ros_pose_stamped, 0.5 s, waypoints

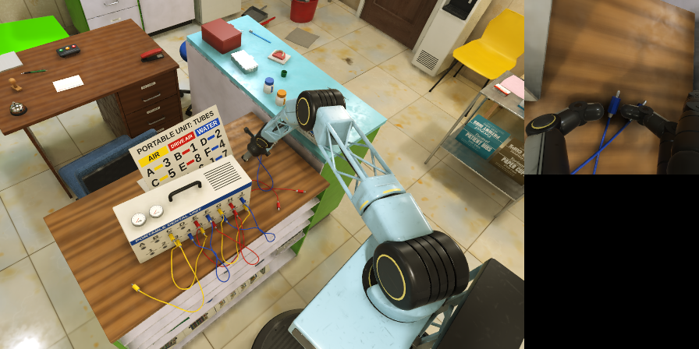R 860 -372 8, 40 -18 -90, -2 -98 19, 25, tips 0 -24 156, 30 123 158, 0 24 160, -30 123 159. Base. Camera 147 449 1303, 36 -47 -80, -70 -71 9
pose: {position: {x: 0.8603, y: -0.3724, z: 0.0080}, orientation: {x: 0.974, y: 0.008, z: 0.204, w: 0.094}}
gripper: {position: 0.0252}
thumb: {thumb_x: 0.0000, thumb_y: -0.0241, thumb_z: 0.1557}
index: {index_x: 0.0303, index_y: 0.1233, index_z: 0.1583}
middle: {middle_x: 0.0000, middle_y: 0.0244, middle_z: 0.1605}
ring: {ring_x: -0.0303, ring_y: 0.1226, ring_z: 0.1589}
base: {forward: 0.0000, left: 0.0000, turn_left: 0.000}

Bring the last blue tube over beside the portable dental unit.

pose: {position: {x: 0.8601, y: -0.3739, z: 0.0007}, orientation: {x: 0.974, y: 0.008, z: 0.204, w: 0.097}}
gripper: {position: 0.0138}
thumb: {thumb_x: 0.0000, thumb_y: -0.0206, thumb_z: 0.1576}
index: {index_x: 0.0303, index_y: 0.1245, index_z: 0.1573}
middle: {middle_x: 0.0000, middle_y: 0.0156, middle_z: 0.1601}
ring: {ring_x: -0.0303, ring_y: 0.1252, ring_z: 0.1564}
